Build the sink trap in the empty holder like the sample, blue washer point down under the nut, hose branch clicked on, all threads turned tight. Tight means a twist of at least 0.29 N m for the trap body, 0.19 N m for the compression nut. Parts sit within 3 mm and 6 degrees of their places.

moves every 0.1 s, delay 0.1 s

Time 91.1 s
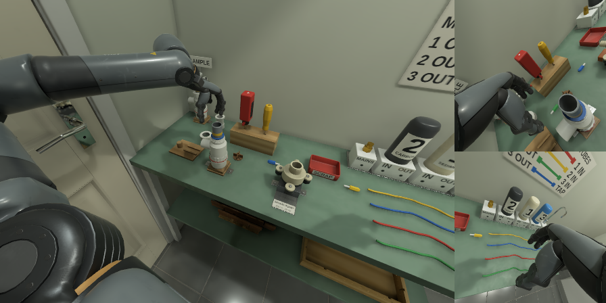C541 R614563294500600500585500552074t517501623i528592625m506592624r487540567e622526197 L487578390499600499444499417063t517493624i527414625m506413625r487460567e407529310

L485534544502468500500e517502520
L486533542502469500500
L488530537502471500500
L491530527501475500500
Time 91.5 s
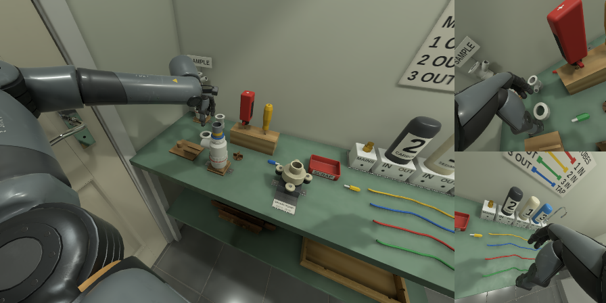C541 R614563294500600500585500552074t517501623i528592625m506592624r487540567e622526197 L481592407500600499487499401063t517493624i527414625m506413625r487460567e415530319

L494526517501481500500
L496521509501487500500
L498514503501492500500
L499506501501496500500
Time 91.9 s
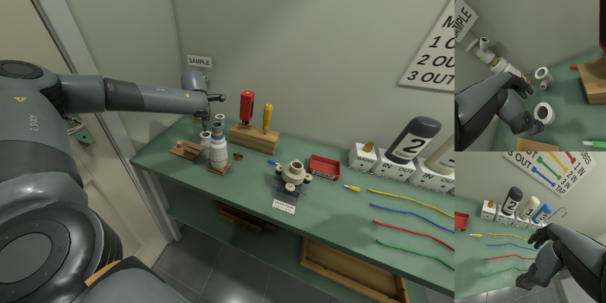C541 R614563294500600500585500552074t517501623i528592625m506592624r487540567e622526197 L479601413500600500508500400063t517493624i527414625m506413625r487460567e419533323

L500501500
hold
hold
L499507500
L499514501
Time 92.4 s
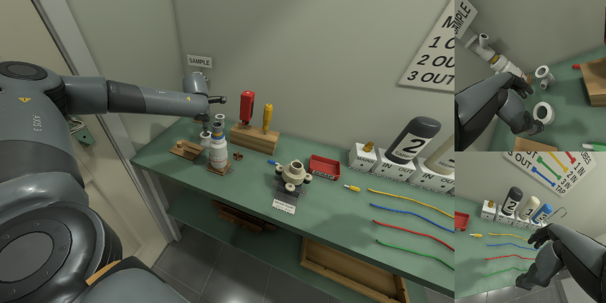C541 R614563294500600500585500552074t517501623i528592625m506592624r487540567e622526197 L479601413500600500509500400063t517493624i527414625m506413625r487460567e419533324

L499520501
L499523501
L499522500
L499518500
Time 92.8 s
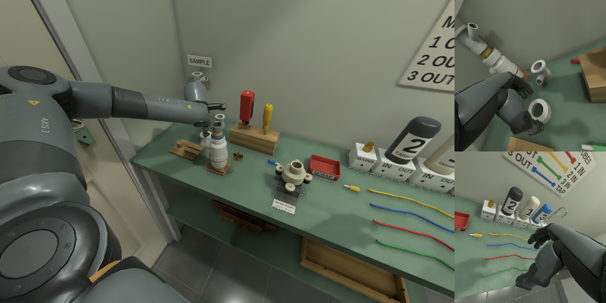C541 R614563294500600500585500552074t517501623i528592625m506592624r487540567e622526197 L478610413500600500509500400063t517493624i527414625m506413625r487460567e420536325

L500514500e504501503
L500510500
L501505500
hold
